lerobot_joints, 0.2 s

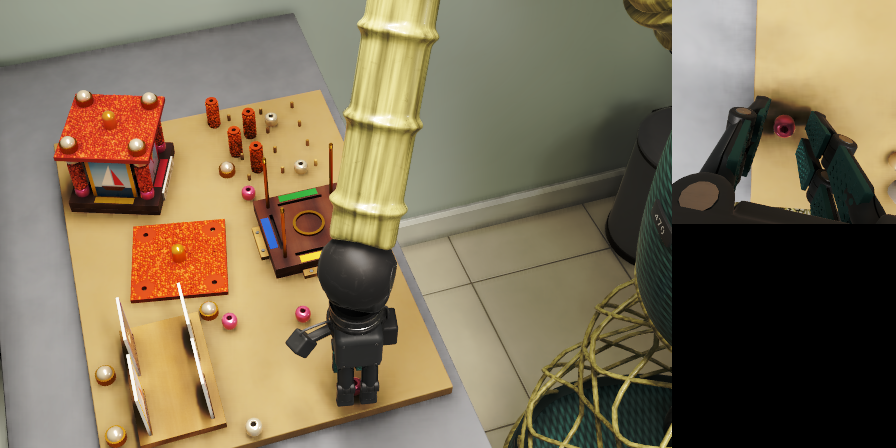R joints 134 -2 37 113 -45 -36 68, 599 88 52, 0 -1 -100, 0 -100 1, 38. Torso joints 595. Camera 691 693 1077, -7 -64 -76, -99 11 0
{"j1.pos": 133.7, "j2.pos": -2.3, "j3.pos": 36.9, "j4.pos": 112.8, "j5.pos": -45.2, "j6.pos": -35.7, "j7.pos": 68.2, "grip.pos": 34, "t1.pos": 595.4}

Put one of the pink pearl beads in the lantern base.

{"j1.pos": 133.3, "j2.pos": -2.8, "j3.pos": 36.3, "j4.pos": 112.8, "j5.pos": -45.4, "j6.pos": -34.8, "j7.pos": 68.3, "grip.pos": 34, "t1.pos": 595.5}
